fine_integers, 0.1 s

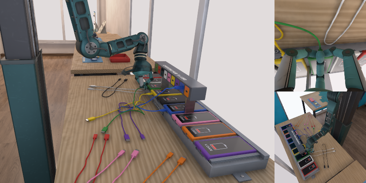R 425 35 41, 31 10 -95, 52 81 26, 15, tips 0 -14 137, 14 8 138, 15 -9 120. Base. Camera 61 -925 412, 29 89 -36, 95 -30 4
42450,3537,4105,8381,27330,2782,1492,0,-1401,13678,1386,800,13789,1496,-864,11973,0,0,0

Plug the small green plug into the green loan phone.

43438,3575,4185,8362,27227,2809,1136,0,726,11878,-1542,-816,10650,1513,-873,11945,9,0,-1
